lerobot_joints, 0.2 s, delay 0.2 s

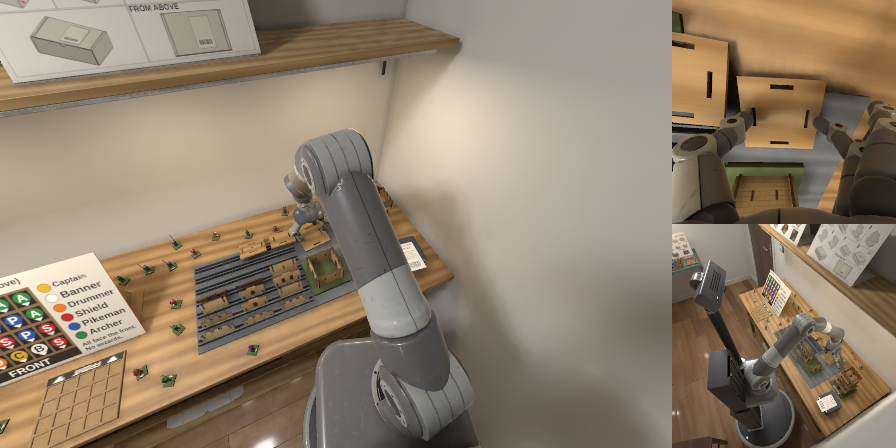R joints -24 47 -4 91 -16 49 77, 635 194 860, 4 -7 -100, 39 -92 8, 83, tips 0 -55 176, 30 112 167, 0 51 178, -30 111 168. Torso joints 780. Base. Camera 16 150 1645, 64 -5 -77, -8 -100 0
{"j1.pos": -23.5, "j2.pos": 47.2, "j3.pos": -3.8, "j4.pos": 90.7, "j5.pos": -15.7, "j6.pos": 48.6, "j7.pos": 77.1, "grip.pos": 54, "thumb_x.pos": 0.0, "thumb_y.pos": -55.1, "thumb_z.pos": 175.6, "index_x.pos": 30.3, "index_y.pos": 112.2, "index_z.pos": 166.6, "middle_x.pos": 0.0, "middle_y.pos": 50.8, "middle_z.pos": 178.0, "ring_x.pos": -30.3, "ring_y.pos": 111.3, "ring_z.pos": 167.9, "t1.pos": 780.0, "forward.pos": 0.0, "left.pos": 0.0, "turn_left.pos": 0.0}

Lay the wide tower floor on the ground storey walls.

{"j1.pos": -23.5, "j2.pos": 46.6, "j3.pos": -3.8, "j4.pos": 90.8, "j5.pos": -15.7, "j6.pos": 49.2, "j7.pos": 76.8, "grip.pos": 45, "thumb_x.pos": 0.0, "thumb_y.pos": -31.2, "thumb_z.pos": 172.5, "index_x.pos": 30.3, "index_y.pos": 99.2, "index_z.pos": 174.5, "middle_x.pos": 0.0, "middle_y.pos": 15.0, "middle_z.pos": 170.6, "ring_x.pos": -30.3, "ring_y.pos": 101.5, "ring_z.pos": 173.5, "t1.pos": 780.0, "forward.pos": 0.1, "left.pos": 0.0, "turn_left.pos": 0.0}
